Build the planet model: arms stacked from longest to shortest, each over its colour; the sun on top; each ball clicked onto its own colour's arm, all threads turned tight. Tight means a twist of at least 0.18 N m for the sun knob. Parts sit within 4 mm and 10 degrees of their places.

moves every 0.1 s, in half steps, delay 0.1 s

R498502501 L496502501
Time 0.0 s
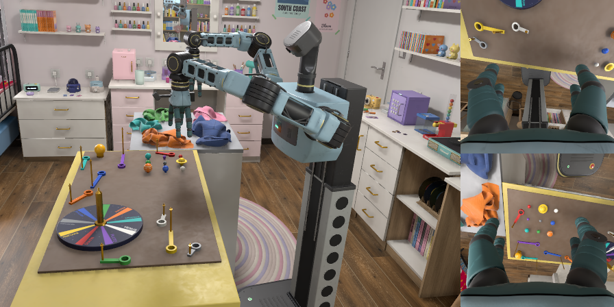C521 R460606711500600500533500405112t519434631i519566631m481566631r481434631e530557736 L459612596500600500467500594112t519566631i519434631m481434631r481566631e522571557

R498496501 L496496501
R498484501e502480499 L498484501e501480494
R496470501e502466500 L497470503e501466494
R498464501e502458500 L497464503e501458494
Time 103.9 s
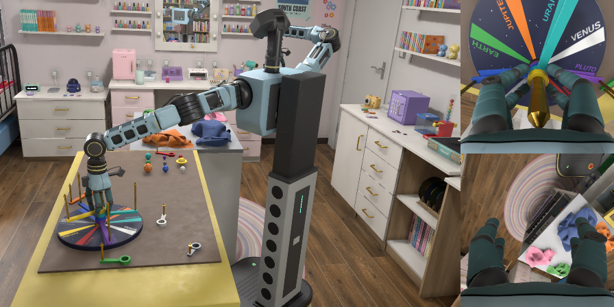C521 R559600816500600500432500426112t519434631i519566631m481566631r481434631e614550767 L399673558500600499561499421030t519523631i519477631m481478631r481522631e465592582

Lt500499500
Li500501500
Lt500499500
hold
L500500502
L500484502
L500464500
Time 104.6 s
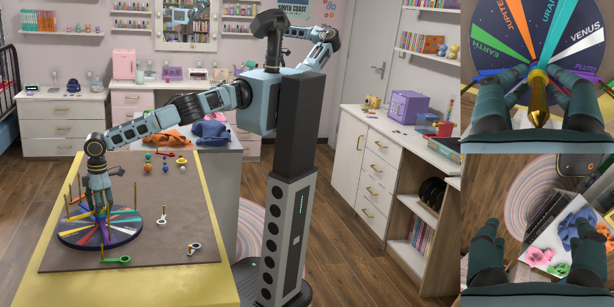C521 R559600816500600500432500426112t519434631i519566631m481566631r481434631e614550767 L399672558500600499561499421028t519522631i519477631m481477631r481522631e466592582

L498430500
L497400503500502500500
L495382511500510500500
L491380520500522500500e523478491
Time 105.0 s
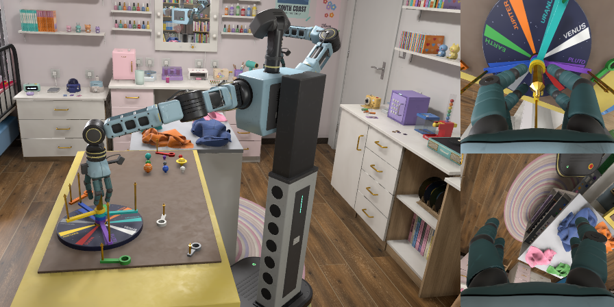C521 R559600816500600500432500426112t519434631i519566631m481566631r481434631e614550767 L399656558500600499560499420028t519522631i519477631m481477631r481522631e469587581

L483404535500542500500e511482497
L475434547500560500500e500492500
L469466558500576498500e493500504
L465486565500586498500
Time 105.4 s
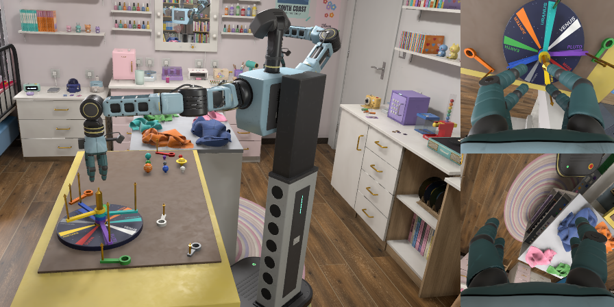C521 R559600816500600500432500426112t519434631i519566631m481566631r481434631e614550767 L395642565500600499532499405028t519522631i519477631m481477631r481522631e469585581

L463498571500592500500
L463502571500592500500
L463506571500592500500
L463510571500592500500
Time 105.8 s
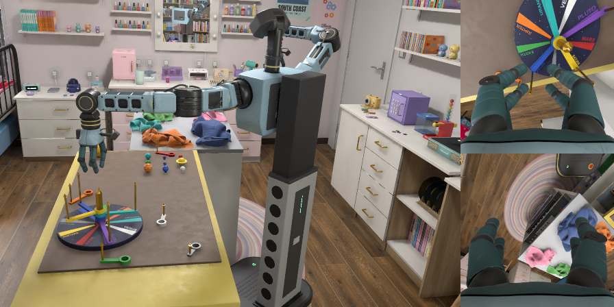C521 R559600816500600500432500426112t519434631i519566631m481566631r481434631e615550767 L389642577500600499476499403028t519522631i519477631m481477631r481522631e464586584

L464520569500592500500
L464532569500590500500
L464548569500590500500
L463558571500592500500
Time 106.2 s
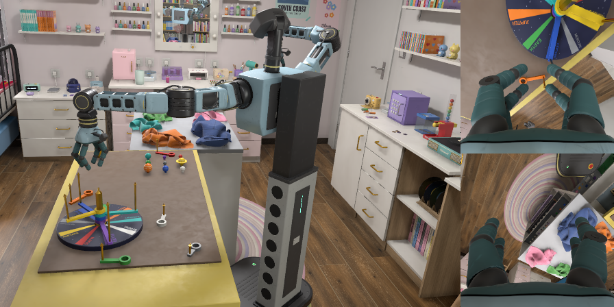C521 R559600816500600500432500426112t519434631i519566631m481566631r481434631e615550767 L383647589500600499428499430028t519522631i519477631m481477631r481522631e458588587

L463564571502592500500
L463568571502592500500
L464570569500592500500
L464570569500592502500
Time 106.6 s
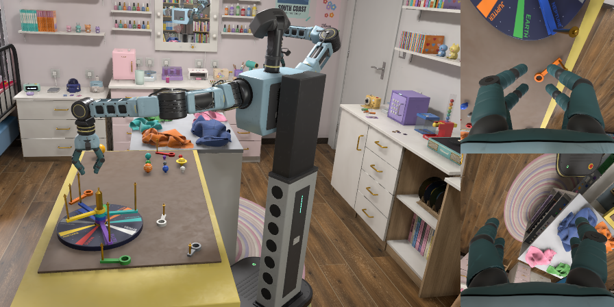C521 R559600816500600500432500426112t519434631i519566631m481566631r481434631e615550767 L377659602500600500402500480028t519522631i519478631m481477631r481522631e450592593

L464572567500588502500
L468572562500582502500
L472562551500566502500
L480550536500548502500
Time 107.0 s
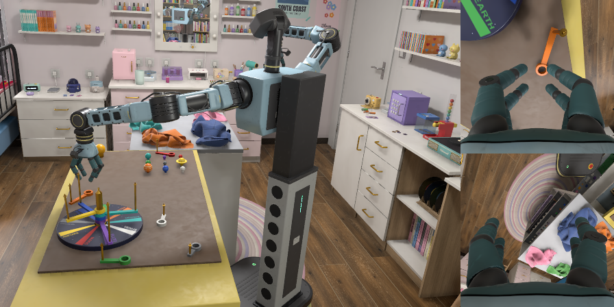C521 R559600816500600500432500426112t519434631i519566631m481566631r481434631e615550767 L372671613500600500404500530028t519522631i519478631m481477631r481522631e443598601

L488532522500528500500
L493520513500514500500
hold
hold
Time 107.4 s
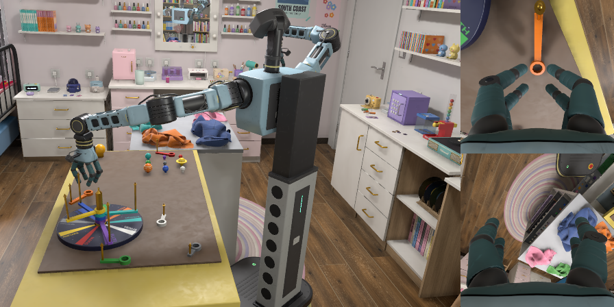C521 R559600816500600500432500426112t519434631i519566631m481566631r481434631e615550767 L370675615500600500409500542028t519522631i519478631m481477631r481522631e441600603

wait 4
L496504501
hold
hold
L498502501
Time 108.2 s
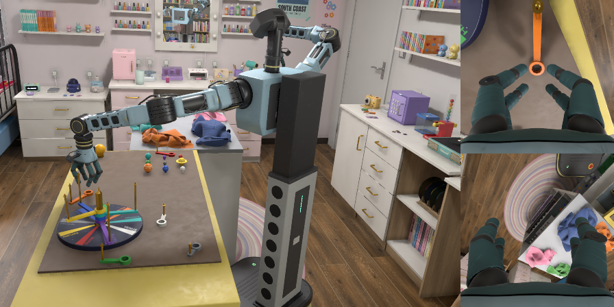C521 R559600816500600500432500426112t519434631i519566631m481566631r481434631e615550767 L370675615500600500409500542028t519522631i519478631m481477631r481522631e441600604

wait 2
L498518501500502500500
L499534504
L499550504
L499556504
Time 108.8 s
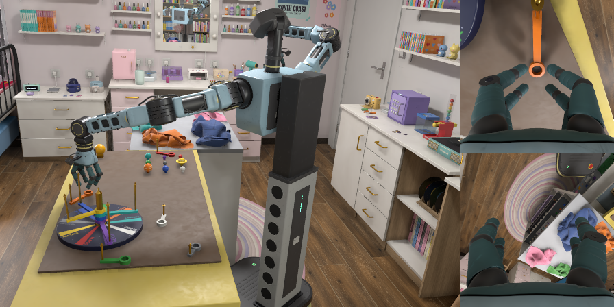C521 R559600816500600500432500426112t519434631i519566631m481566631r481434631e615550767 L370679616500600500409500542028t519522631i519478631m481477631r481522631e441602605

L500552502
L498540501
L498524501
L498512501
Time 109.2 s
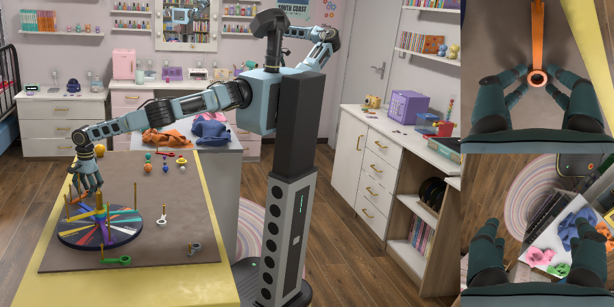C521 R559600816500600500432500426112t519434631i519566631m481566631r481434631e615550767 L371687616500600500409500542028t519522631i519478631m481477631r481522631e440604607

hold
Lt500495500i500505500m500505500r500496500
hold
Lt500495500i500505500m500505500r500496500
Lt500495500i500505500m500505500r500496500
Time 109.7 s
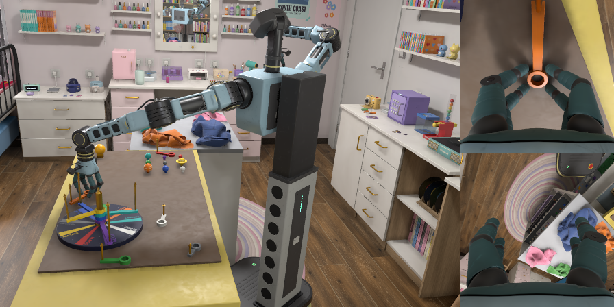C521 R559600816500600500432500426112t519434631i519566631m481566631r481434631e615550767 L371687616500600500409500542021t519518631i519481631m481480631r481520631e440604607

Lt500495500i500505500m500505500r500496500
Lt500495500i500505500m500505500r500496500
Lt500495500i500505500m500505500r500496500
Lt500498499i500502499m500502499r500498499
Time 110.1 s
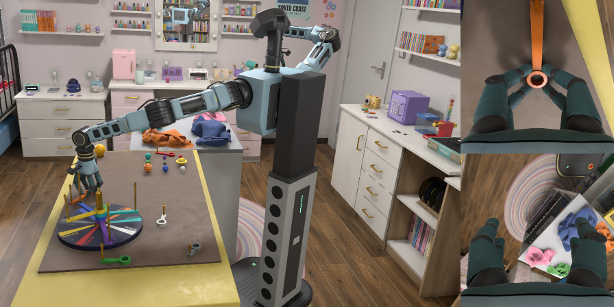C521 R560600816500600500432500426112t519434631i519566631m481566631r481434631e615550767 L371687616500600500409500542012t519514632i519485631m481484631r481516631e440604607

Lt500495498i500507497m500507497r500494498
Lt500493496i500512495m500512495r500489496
hold
Lt500493497m500509497r500492497
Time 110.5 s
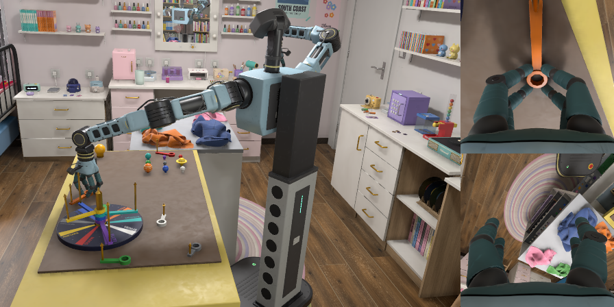C521 R559600816500600500432500426112t519434631i519566631m481566631r481434631e615550767 L371687616500600500409500542010t519512631i519486631m481487630r481512630e440604607

Lr500495498
Lm500506498
hold
hold
L496484501
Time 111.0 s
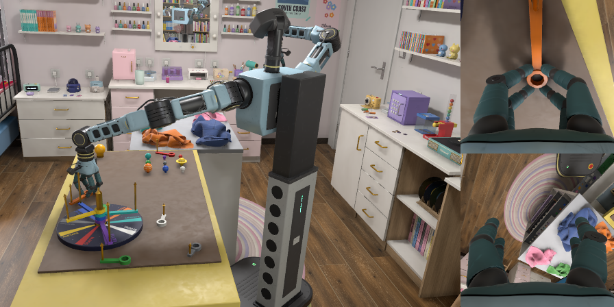C521 R559600816500600500432500426112t519434631i519566631m481566631r481434631e615550767 L371687616500600500409500542010t519512630i519487631m481488630r481512630e440604607

L496460501
L498422500500498500500
L501394496500492500500
L503372486500478500500
